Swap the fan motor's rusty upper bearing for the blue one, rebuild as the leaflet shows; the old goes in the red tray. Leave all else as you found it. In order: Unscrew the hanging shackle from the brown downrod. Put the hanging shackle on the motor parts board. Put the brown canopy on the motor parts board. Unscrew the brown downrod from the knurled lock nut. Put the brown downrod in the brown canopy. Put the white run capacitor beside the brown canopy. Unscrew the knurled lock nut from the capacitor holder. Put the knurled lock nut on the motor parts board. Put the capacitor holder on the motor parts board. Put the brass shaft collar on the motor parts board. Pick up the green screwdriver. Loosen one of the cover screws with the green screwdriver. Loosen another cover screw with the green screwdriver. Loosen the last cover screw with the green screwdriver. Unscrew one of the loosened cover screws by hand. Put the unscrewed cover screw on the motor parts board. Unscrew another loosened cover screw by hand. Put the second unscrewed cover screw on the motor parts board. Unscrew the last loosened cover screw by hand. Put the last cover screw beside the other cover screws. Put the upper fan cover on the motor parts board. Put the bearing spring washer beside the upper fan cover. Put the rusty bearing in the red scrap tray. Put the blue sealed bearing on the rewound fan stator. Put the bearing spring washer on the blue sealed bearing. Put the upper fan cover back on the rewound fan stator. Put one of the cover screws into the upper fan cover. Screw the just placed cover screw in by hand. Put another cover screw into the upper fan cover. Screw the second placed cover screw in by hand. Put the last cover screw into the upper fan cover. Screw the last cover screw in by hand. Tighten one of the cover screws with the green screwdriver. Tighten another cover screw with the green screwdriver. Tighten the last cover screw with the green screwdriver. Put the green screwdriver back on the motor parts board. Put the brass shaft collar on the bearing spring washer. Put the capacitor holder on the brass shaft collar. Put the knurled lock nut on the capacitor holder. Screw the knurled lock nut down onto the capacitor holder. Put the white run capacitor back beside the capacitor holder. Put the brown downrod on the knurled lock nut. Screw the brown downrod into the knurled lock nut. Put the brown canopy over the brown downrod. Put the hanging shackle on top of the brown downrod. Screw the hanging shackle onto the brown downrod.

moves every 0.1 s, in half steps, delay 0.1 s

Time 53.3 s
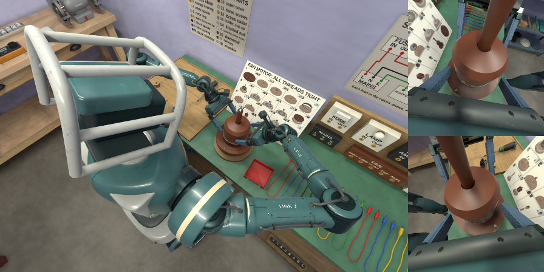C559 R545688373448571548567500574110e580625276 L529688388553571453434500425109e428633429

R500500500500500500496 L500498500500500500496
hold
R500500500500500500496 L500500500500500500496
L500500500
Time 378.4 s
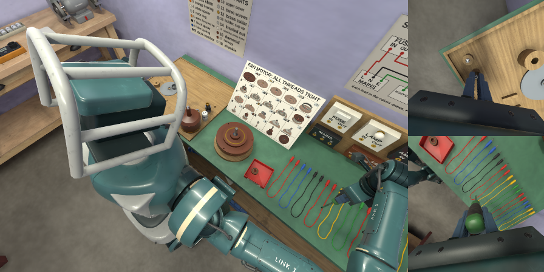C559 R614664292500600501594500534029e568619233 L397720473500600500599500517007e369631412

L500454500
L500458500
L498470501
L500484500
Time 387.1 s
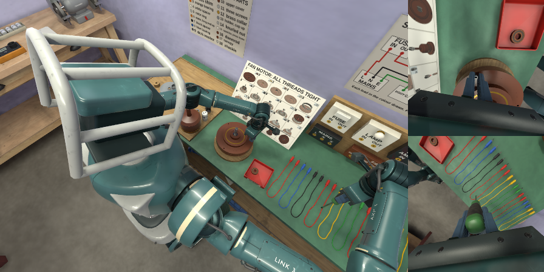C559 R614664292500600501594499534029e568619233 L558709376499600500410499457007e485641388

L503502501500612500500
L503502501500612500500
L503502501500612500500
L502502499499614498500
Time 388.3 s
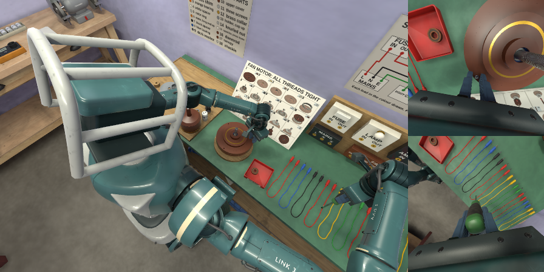C559 R614664292500600501594500534029e568619233 L558709375499600500436500577016e486640388

L500500500500386500500
L501500502500388500500e497508499
L501500502500388500500
L500500500500388500500
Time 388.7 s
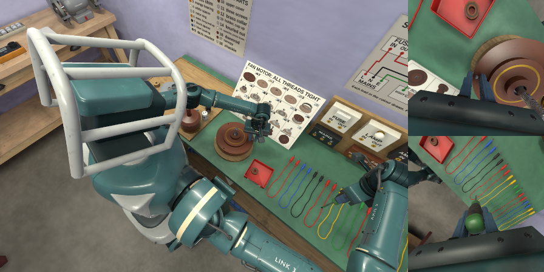C559 R614664292500600501594500534029e568619233 L558709376499600499400499504016e485641387

L500500500502388499500
L500500500502388499500
L500500500500388500500
L498500501500386500500
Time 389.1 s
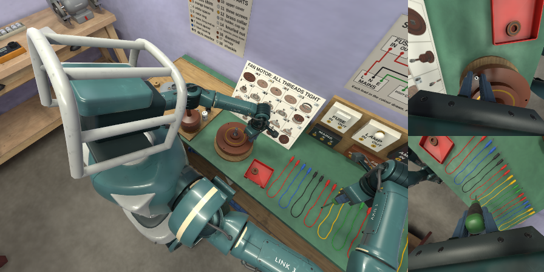C559 R614664292500600501594499534029e568619233 L558709376499600500430499429016e485642387

L498500501500388500500
L500500500500390500500
L500500500500386500500
L500500500502388499500
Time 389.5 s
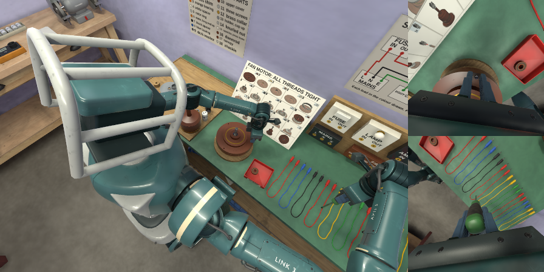C559 R614664292500600501594500534029e568619233 L558709376499600499516500401016e485642387

L500500500502388499500
L500500500500386500500e496512497
L500500500500386500500
L498500501500388500500
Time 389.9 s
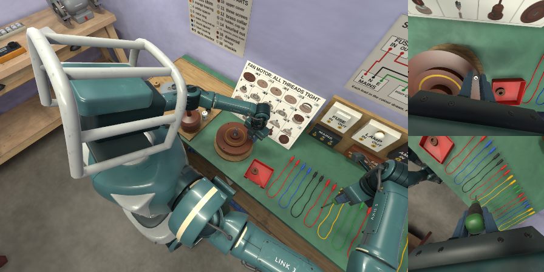C559 R614664292500600501594499534029e568619233 L558709376499600499584500446016e485644387

L499500498500388500500
L500500500500388500500
L502500499500388500500
L500500500500388500500
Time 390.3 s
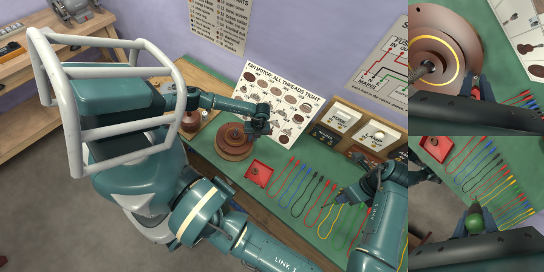C559 R614664292500600501594500534029e568619233 L558709376499600499597501525016e484645387

L499500498500388500500
L500500500500402500490
L500500500500480500500
L498500501500564500500
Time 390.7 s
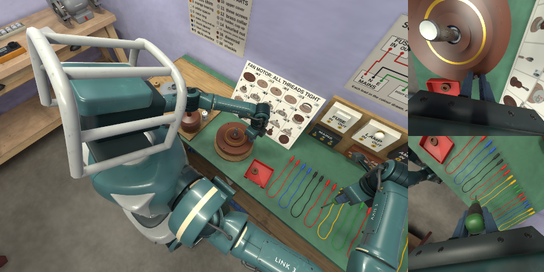C559 R614664292500600501594499534029e568619233 L558709376500600499580501559008e484646387

L499500503500606500500
L501500502500612500500
L501500502502612499497
L501500502502612499500
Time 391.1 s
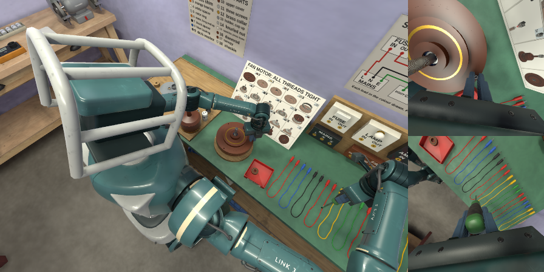C559 R614664292500600501594499534029e568619233 L558709375499600499600501491008e485645387

L501500502500612500500
L501500502500612500500
L501500502500612500500
L502500504502614499500
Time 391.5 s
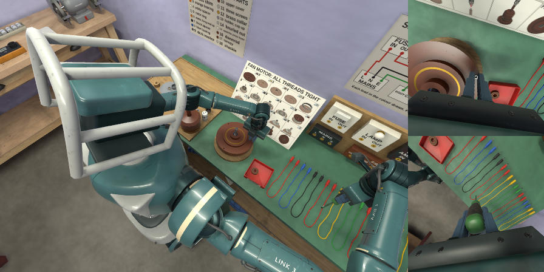C559 R614664292500600501594499534029e568619233 L558709376499600499552500414007e485643387

L504500503502612499500
L503500501500612500500
L503500501499614498500
L503500501499612498500
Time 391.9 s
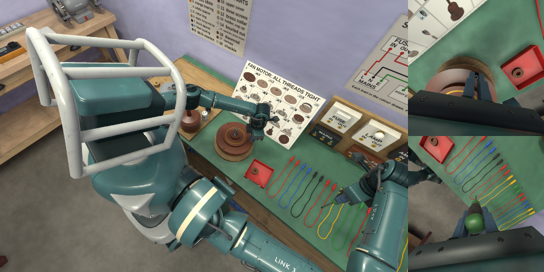C559 R614664292500600501594499534029e568619233 L558709376499600499471499404008e485642388

L503500501500614500500
L503500501500612500500
L503500501499612498500
L502500499499612498500
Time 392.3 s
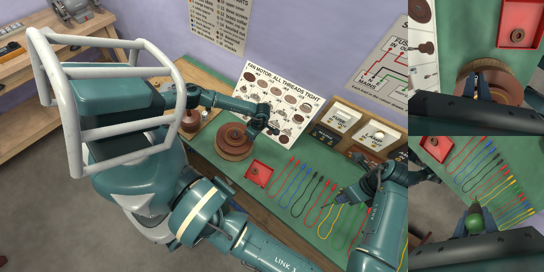C559 R614664292500600501594499534029e568619233 L558709376499600500415499448008e485641388

L502500499500614500500
L502500499500612500500
L502500499500612500500
L502500499500614500500
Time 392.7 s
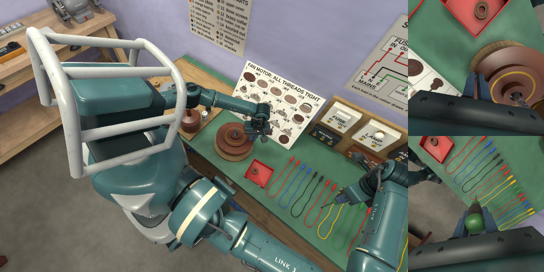C559 R614664292500600501594499534029e568619233 L558709376499600500404499528007e485641388

L502500499500612500500
L502500499500612500500
L499500498500612500500
L499500498500606500500
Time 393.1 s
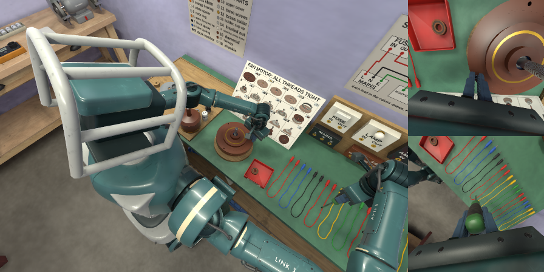C559 R614664292500600501594499534029e568619233 L558709376500600500456500590008e486640388

L500500500500566500500
L500500500500524500500
hold
hold
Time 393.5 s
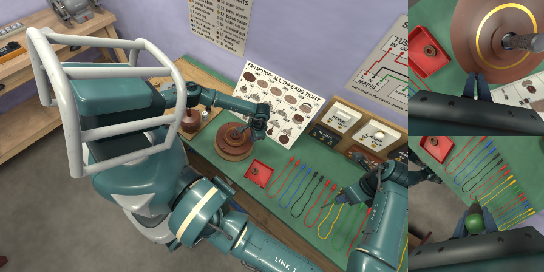C559 R614664292500600501594499534029e568619233 L558709376500600500485500599007e485640388

L500500500500454500509
L500500500500406500500
L500500500500388500500
L500500500500388500500e497508499
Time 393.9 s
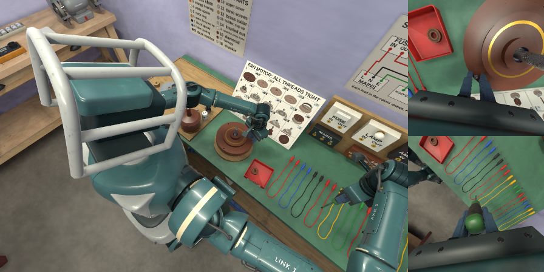C559 R614664292500600501594500534029e568619233 L558709376499600500436500577017e486640388

L500500500500388500500
L500500500500388500500
L500500500499388498500
L500500500499388498500
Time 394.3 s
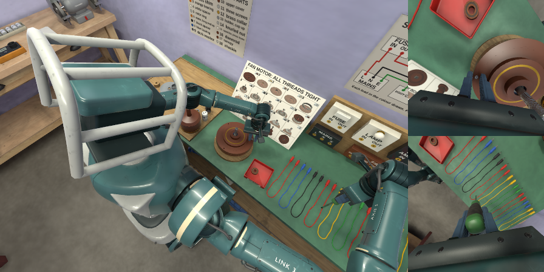C559 R614664292500600501594500534029e568619233 L558709375499600500400499505017e485641388

L501500502500388500500
L500500500500388500500
L500500500500386500500
L498500501500386500500
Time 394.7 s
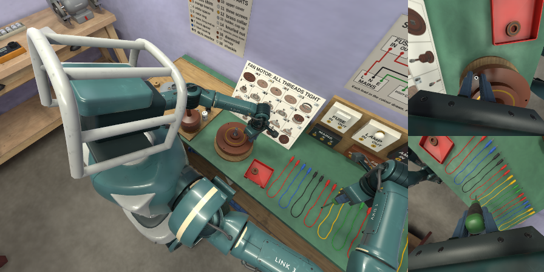C559 R614664292500600501594499534029e568619233 L558709376499600499437499422017e485642388

L500500500500388500500
L500500500500388500500
L500500500500388500500
L498500501500388500500
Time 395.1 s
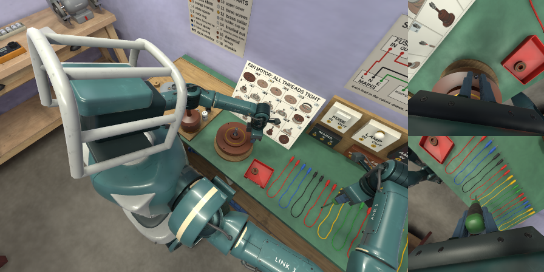C559 R614664292500600501594500534029e568619233 L558709376500600499516500401017e485642388

L498500501500388500500
L500500500500388500500e498512496
L500500500500388500500
L499500498500388500500
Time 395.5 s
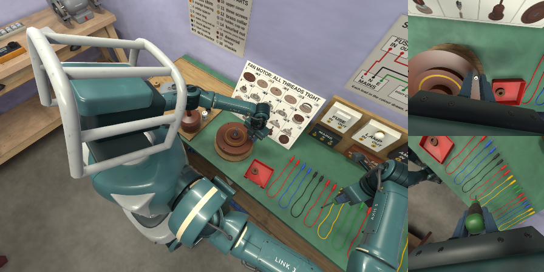C559 R614664292500600501594499534029e568619233 L558709376500600499584500446017e485644388

L500500500500388500500
L500500500500388500500
L500500500500388500500
L499500498500388500500
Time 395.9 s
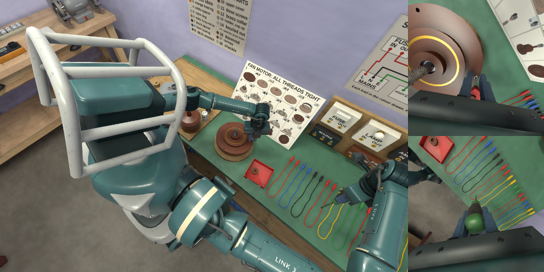C559 R614664292500600501594500534029e568619233 L558709376500600499599500515017e484645388

L499500498500388500500
L500500500500402500490
L500500500500480500500
L500500500501564502500
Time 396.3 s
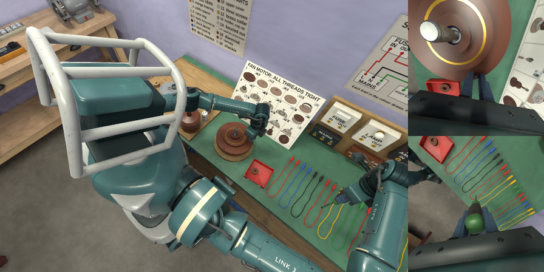C559 R614664292500600501594500534029e568619233 L558709376500600500580500559008e484646387

L500500500500604500497
L500500500500612500500
L500500500500612500500
L500500500500614500500
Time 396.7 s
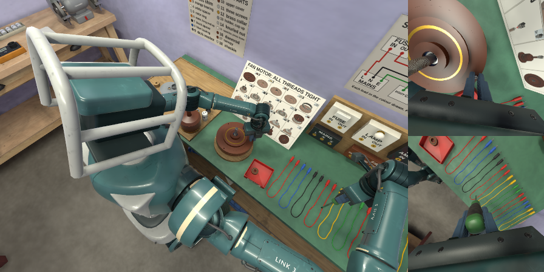C559 R614664292500600501594500534029e568619233 L558709376500600500598500481008e484645388

L500500500500614500500
L501500502500612500500
L501500502500614500500
L501500502500612500500
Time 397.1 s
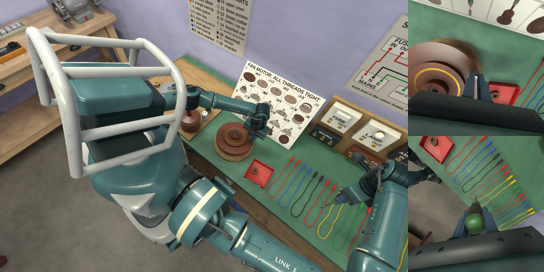C559 R614664292500600501594499534029e568619233 L558709376499600499552500414008e485643388

L501500502500614500500
L501500502500612500500
L501500502502612499500
L501500502502612499500
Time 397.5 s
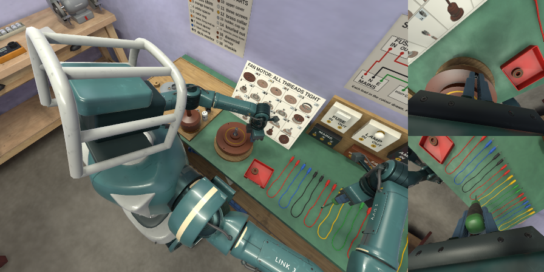C559 R614664292500600501594499534029e568619233 L558709376499600500471500404008e485642388

L501500502500614500500
L503500501500612500500
L503500501500612500500
L503500501500612500500
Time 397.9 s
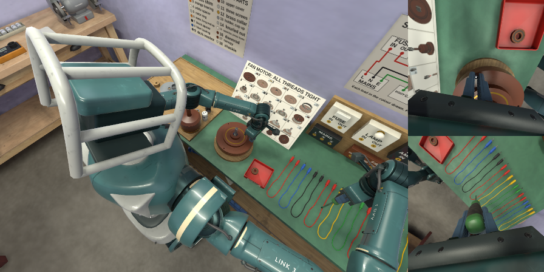C559 R614664292500600501594499534029e568619233 L558709376499600500410499457008e485641387

L503500501500614500500
L503500501500612500500
L503500501499612498500
L503500501499612498500
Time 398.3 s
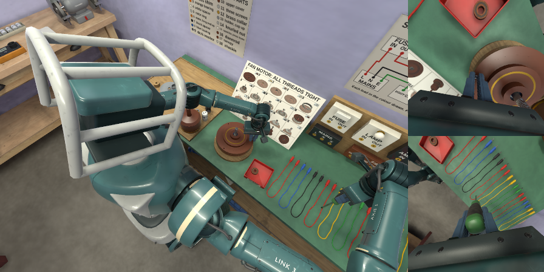C559 R614664292500600501594499534029e568619233 L558709376499600500404499529008e485641388

L502500499500612500500
L502500499500610500500
L502498499500612500500
L502498499499598498509
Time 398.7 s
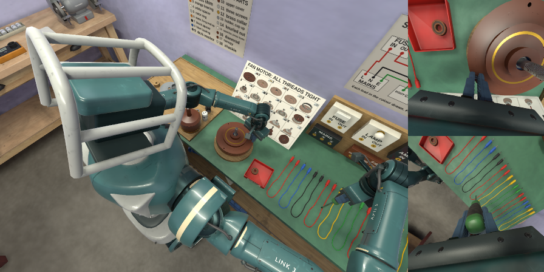C559 R614664292500600501594499534029e568619233 L558709376499600500457500590008e486640388

L502498499499520498500
L500500500500438500500
L500502500500396500500
L500500500500388500500e497512499
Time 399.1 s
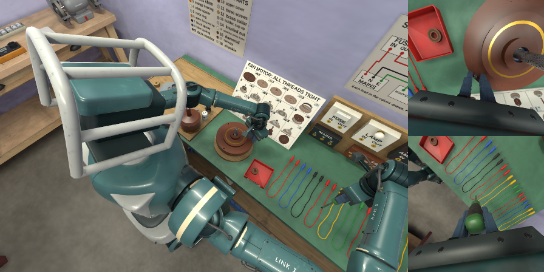C559 R614664292500600501594500534029e568619233 L558709375500600499436500577017e486640388

L500500500500388500500
L500500500500386500500
L500500500500388500500
L500500500500386500500
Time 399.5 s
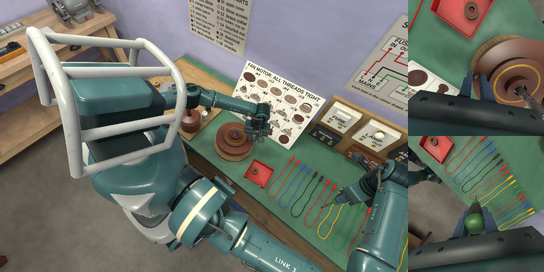C559 R614664292500600501594500534029e568619233 L558709376499600499400500504017e485642388

L500500500500388500500
L500500500500388500500
L500500500500388500500
L500500500500388500500
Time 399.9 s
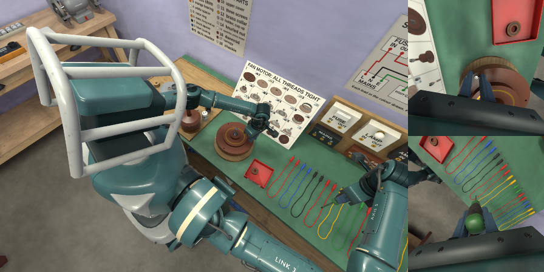C559 R614664292500600501594499534029e568619233 L558709376499600500430499429017e485642387

L498500501500388500500
L498500501500386500500
L501500502500388500500
L500500500500388500500
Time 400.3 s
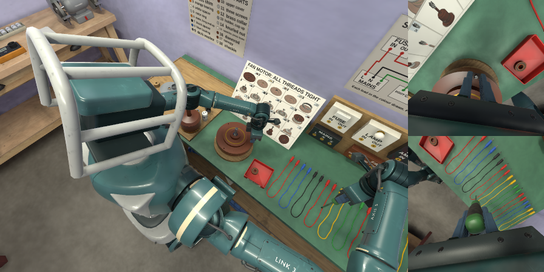C559 R614664292500600501594499534029e568619233 L558709376499600499506499400017e485643388

L500500500500388500500
L500500500500388500500
L500500500500388500500
L499500498500388500500
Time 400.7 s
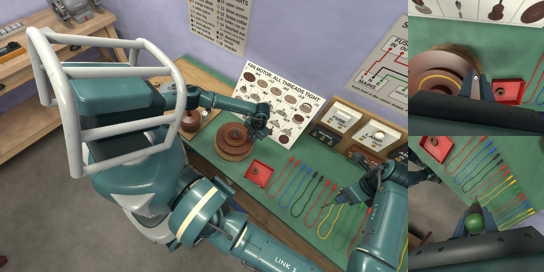C559 R614664292500600501594500534029e568619233 L558709376500600499578500437017e485644388

L500500500501386502500
L500500500501388502500
L499500498500388500500
L497500499502388499500
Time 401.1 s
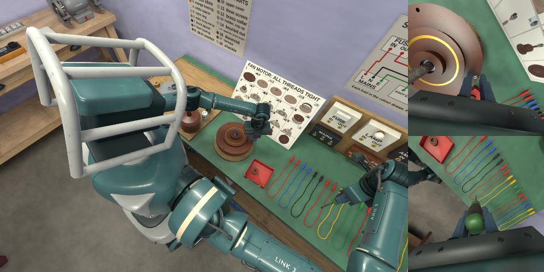C559 R614664292500600501594500534029e568619233 L558709376499600499599501516017e485645387

L500500500500388500500
L502500499500394500500
L500500500500432500500
hold
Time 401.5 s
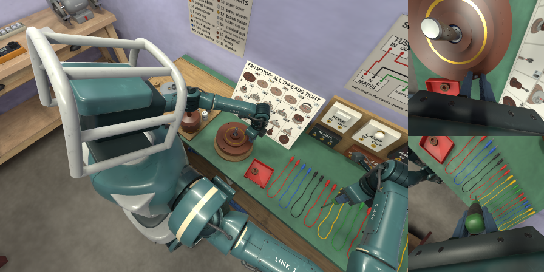C559 R614664292500600501594500534029e568619233 L558709376499600500565501576017e484645387

hold
hold
L500500500500546500490
L500500500500592500500
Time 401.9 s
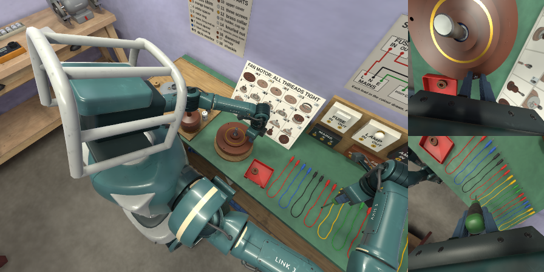C559 R614664292500600501594500534029e568619233 L558709376499600500574501568012e484645387

L500500500500610500500
L500500500500614500497
L501500502500612500500
L501500502500612500500
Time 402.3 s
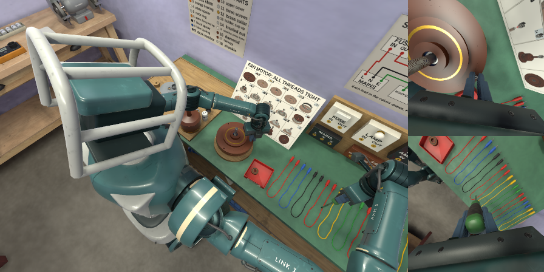C559 R614664292500600501594499534029e568619233 L558709376499600500600501491007e485644387

L501500502500612500500
L501500502500614500500
L501500502500612500500
L501500502500612500500
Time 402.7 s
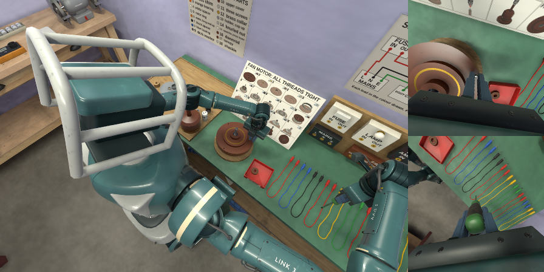C559 R614664292500600501594499534029e568619233 L558709376499600499552500415007e485643387

L503500501500612500500
L503500501500614500500
L503500501499614498500
L503498501499612498500
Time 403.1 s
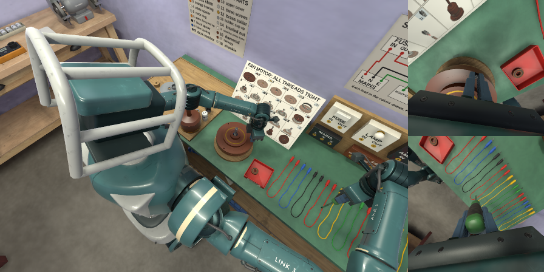C559 R614664292500600501594499534029e568619233 L558709376499600499481499402007e485642387

L503498501499610498500
L503498501502612499500
L503498501502614499500
L503498501499612498500
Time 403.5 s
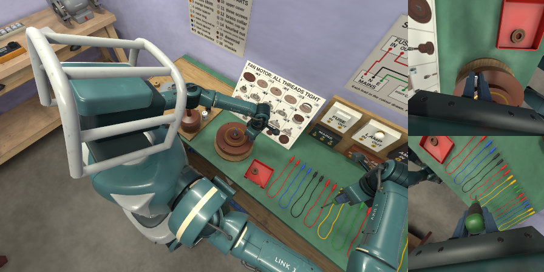C559 R614664292500600501594499534029e568619233 L558709376499600500415499448007e485641387

L502498499499614498500
L502498499500612500500
L502498499500612500500
L502498499500612500500
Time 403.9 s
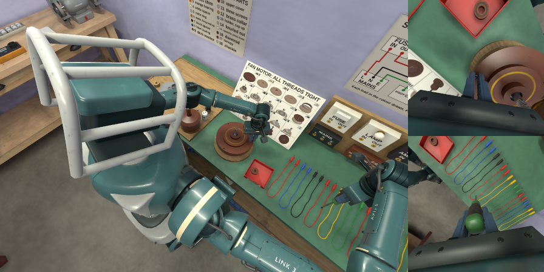C559 R614664292500600501594499534029e568619233 L558709376499600500404499528007e485640388

L502498499500614500500
L502498499500614500500
L502498499500612500500
L502498499500596500509
